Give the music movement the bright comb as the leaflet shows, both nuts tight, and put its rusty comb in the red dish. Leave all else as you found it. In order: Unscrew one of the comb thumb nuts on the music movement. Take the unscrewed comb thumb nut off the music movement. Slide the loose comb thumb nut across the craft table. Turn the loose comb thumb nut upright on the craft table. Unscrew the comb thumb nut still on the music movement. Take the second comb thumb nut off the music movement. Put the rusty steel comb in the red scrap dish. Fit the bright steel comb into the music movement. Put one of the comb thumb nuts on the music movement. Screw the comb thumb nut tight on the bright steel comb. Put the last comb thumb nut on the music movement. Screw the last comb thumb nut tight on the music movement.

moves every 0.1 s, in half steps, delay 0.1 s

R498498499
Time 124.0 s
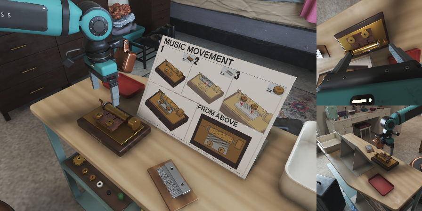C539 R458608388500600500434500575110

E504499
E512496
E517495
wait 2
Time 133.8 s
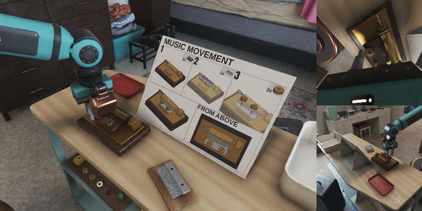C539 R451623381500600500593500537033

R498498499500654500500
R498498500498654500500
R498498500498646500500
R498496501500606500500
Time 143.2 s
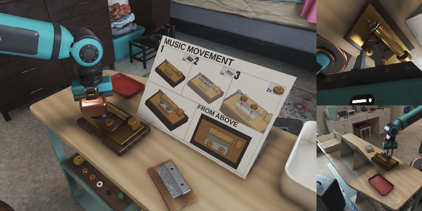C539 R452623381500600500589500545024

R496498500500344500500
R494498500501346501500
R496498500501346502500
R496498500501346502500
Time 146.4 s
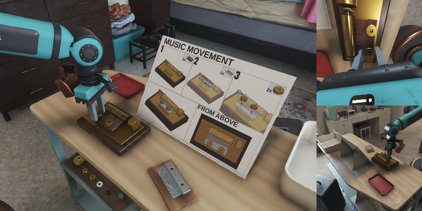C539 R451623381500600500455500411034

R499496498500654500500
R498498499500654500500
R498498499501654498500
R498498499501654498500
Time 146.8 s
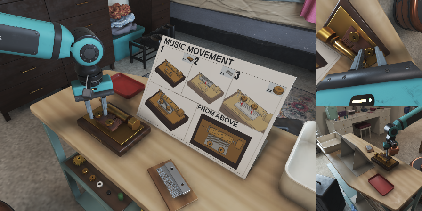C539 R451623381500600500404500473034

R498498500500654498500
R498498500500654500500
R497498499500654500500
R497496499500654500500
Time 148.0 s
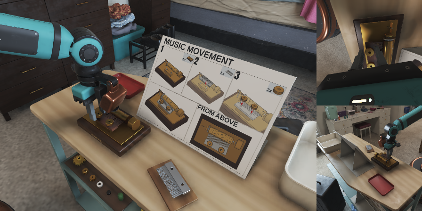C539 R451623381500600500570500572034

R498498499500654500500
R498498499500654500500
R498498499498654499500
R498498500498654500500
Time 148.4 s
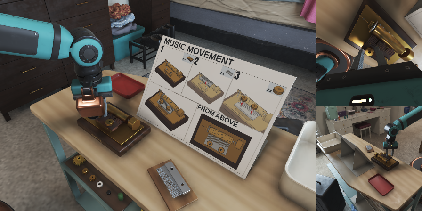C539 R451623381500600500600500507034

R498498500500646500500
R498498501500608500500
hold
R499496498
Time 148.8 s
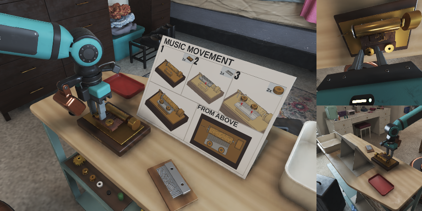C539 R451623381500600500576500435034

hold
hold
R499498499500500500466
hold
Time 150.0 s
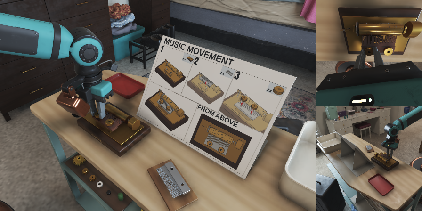C539 R451623381500600500594500465024

R498498500500346500500
R496498500500346500500
R496498501500346500500
R496498500500346500500
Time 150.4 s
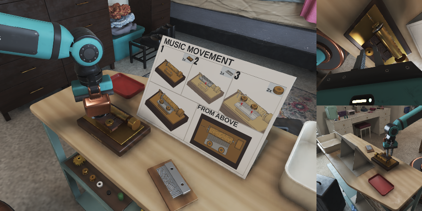C539 R452623381500600500584500555024

R496498499500346500500
R494498500500344500500
R496498501500344500500
R496498500500344500500
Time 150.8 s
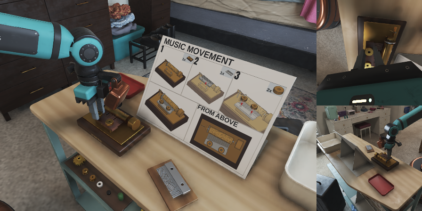C539 R452623381501600500526500597024

R494498499500346502500
R494498500500346502500
R494498498499346502500
R495498497500344500500
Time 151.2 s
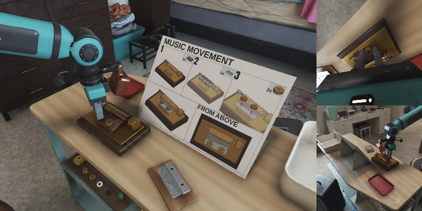C539 R452622381500600500438500578024

R496498499500344500500
R496498498500344500500
R496498497498346501500
R495498497498346501500
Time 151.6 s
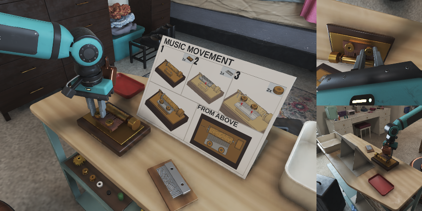C539 R451622381500600501401500516024

R496498498498346500500
R496498497500344500500
R497498497500344500500
R497498498500346500500
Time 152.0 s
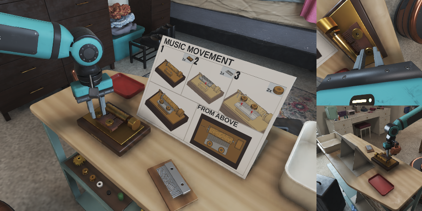C539 R451622381500600500422500438024

R497498497500346500500
R499498498500346500500
R497498499500352500500
R498498498500392500500
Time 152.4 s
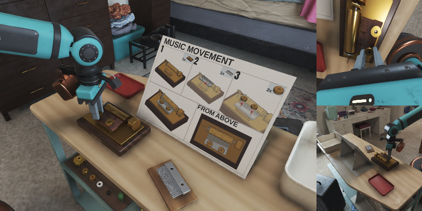C539 R451622381500600500504500400024

R498498500500438500500
R498498500500474500500
hold
hold
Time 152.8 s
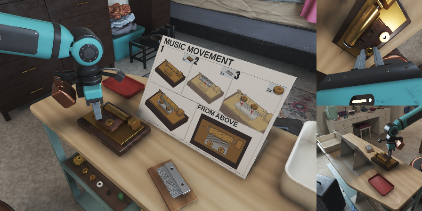C539 R451622381500600500530500405024

hold
R498498499500544500510
R498498499500590500500
R498498499500628500500
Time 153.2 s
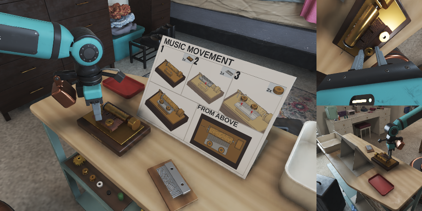C539 R451622381500600500522500402034

R498498500500644500500
R498498500500648500500
R498498499500650500500
R499498498500650500500
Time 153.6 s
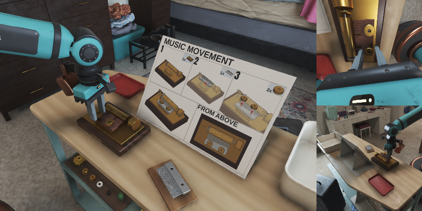C539 R451623381500600500448500414034

R499498498500650500500
R498496499500650500500
R498496499500650500500
R498496499501648498500
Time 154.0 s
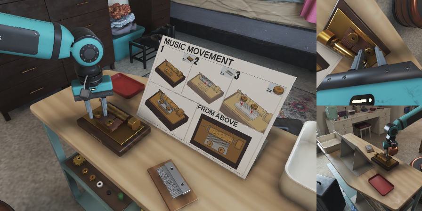C539 R451623381499600500402499479034

R498498500500648498500
R498498500500648498500
R498498501500650500500
R498498501500650500500
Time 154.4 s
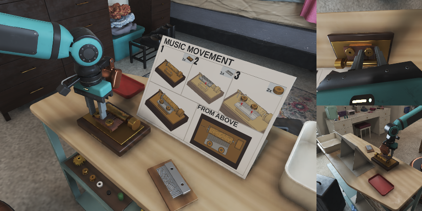C539 R451622381500600500417500556034

R499498498500650500500
R498498499500650500500
R498498499500650500500
R498498499500650500500
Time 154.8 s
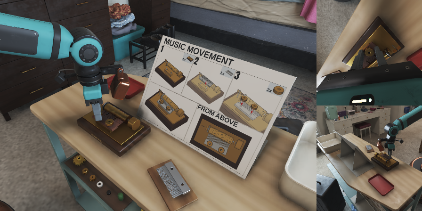C539 R451623381500600500484500599034

R498498500498650500500
R498496500498650500500
R498496501498650501500
R497498499500648500500
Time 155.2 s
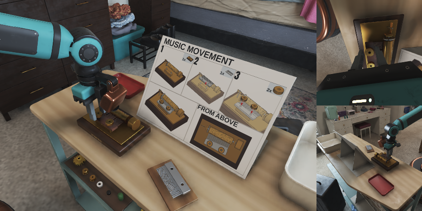C539 R451622381500600500569500573034

R499498499500648500500
R498498499500648500500
R500498500500650500500
R498498500500650500500
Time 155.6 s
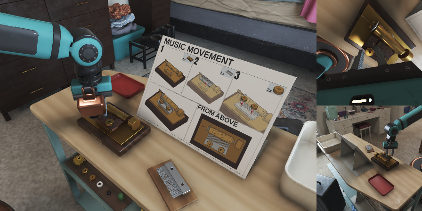C539 R451622381500600500600500501034

R498498500500642500500
R498498498500604500500
R500498500500562500500
hold
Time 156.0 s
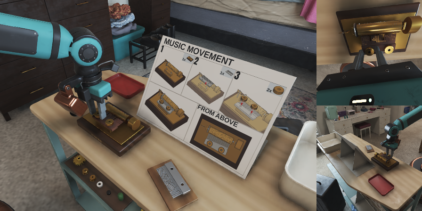C539 R451623381500600500583500444034

hold
R497496500
R497496500500500500467
hold
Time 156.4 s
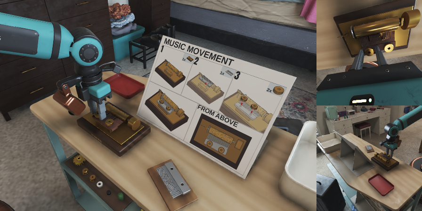C539 R451623381500600500578500438031

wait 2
R497498500500492500500
R497496500500454500500
R497496500500412500500
R497496500500378500500
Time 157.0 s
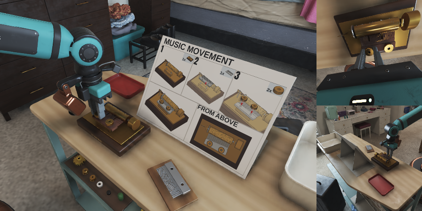C539 R451622381500600500585500447023

R497494499500362500500
R497494499500356500500
R498494500500354500500
R496492500500354500500
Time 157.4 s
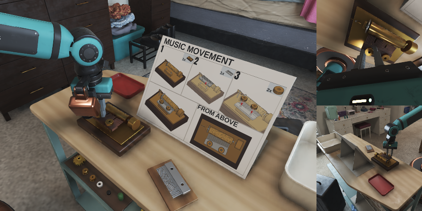C539 R451622381500600500600500507023

R496492499500354500500
R496492500500354500500
R496492499500354500500
R497492500500354500500
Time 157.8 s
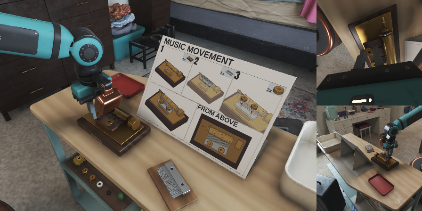C539 R451622381500600500557500582023

R497492499500354500500
R496492499500352500500
R496492498500352500500
R496492500500354500500
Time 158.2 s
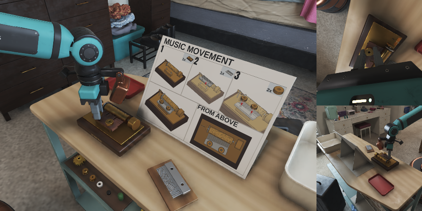C539 R451622381500600500482500598023

R496492499500354500500
R496492498500354500500
R496492499500354500500
R496492498500354500500
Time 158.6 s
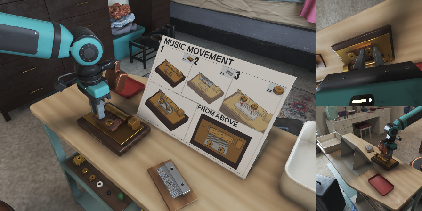C539 R451622381500600500417500556023

R496492497500354500500
R497492499500352500500
R496492498500352500500
R496492498500354500500
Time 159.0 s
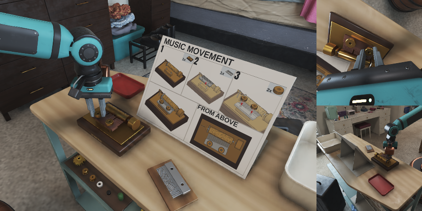C539 R451622381500600500400500491023

R496492499500362500500
R496492498500398500500
hold
hold
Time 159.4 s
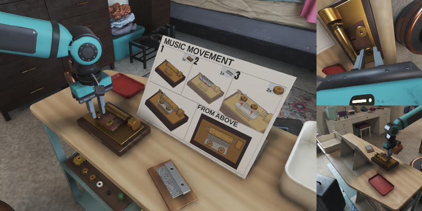C539 R451621381500600500433501426023

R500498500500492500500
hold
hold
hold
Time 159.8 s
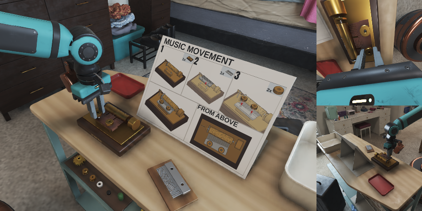C539 R451622381500600500441500419023

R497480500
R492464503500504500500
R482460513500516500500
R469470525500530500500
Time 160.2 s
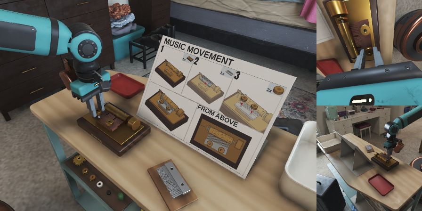C539 R451619381500600500441500420024

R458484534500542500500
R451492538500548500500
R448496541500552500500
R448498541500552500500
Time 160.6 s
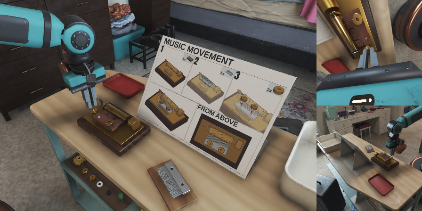C539 R444616387500600500422500437000

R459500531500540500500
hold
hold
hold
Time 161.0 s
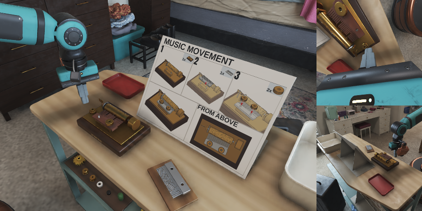C539 R439616391500600500413500451000

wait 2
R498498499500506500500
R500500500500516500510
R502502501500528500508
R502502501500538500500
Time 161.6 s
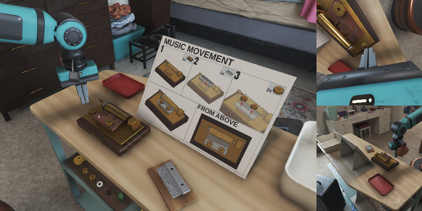C539 R439617391500600500411500454010

R502504501500546500505
R502504501500550500509
R503504503500552500500
R503504503500552500505
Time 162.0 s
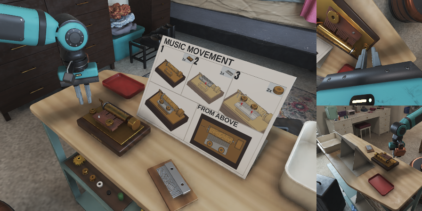C539 R440618392500600500402500478015

R504504503500552500500
R502504502500552500504
R502504502502552498500
R502504502502554498505
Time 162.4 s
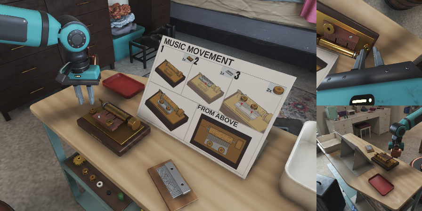C539 R440618392500600500400500503024

R502504502500552500500
R505504503500552500505
R505504503500552500500
R503504503500552500506
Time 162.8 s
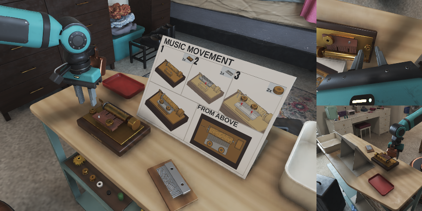C539 R441619393500600500405500532034

R502504504500552500500
R502504504500550500500
R502504503500542500500
R501502502500532500500
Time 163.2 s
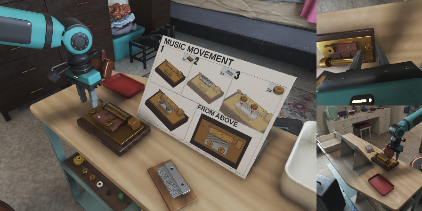C539 R442620393500600500418500557040

R500500500500520500500
hold
hold
hold
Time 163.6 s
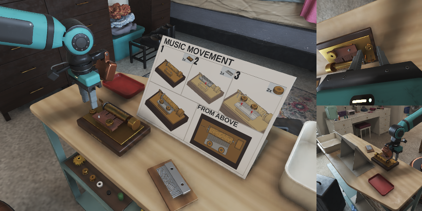C539 R442621394500600500427500568040

hold
R499502499497500503500
R499506499493500507500
R500512500484500515500
R500518500478500521500
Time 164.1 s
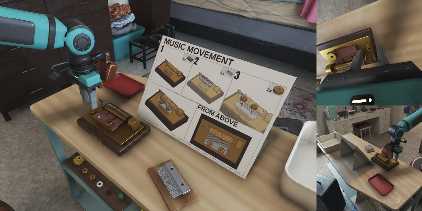C539 R442622393497600497427500569040

R500522500472500526500
R500524500468500527500
R499524499470500526500
R500522500474500525500
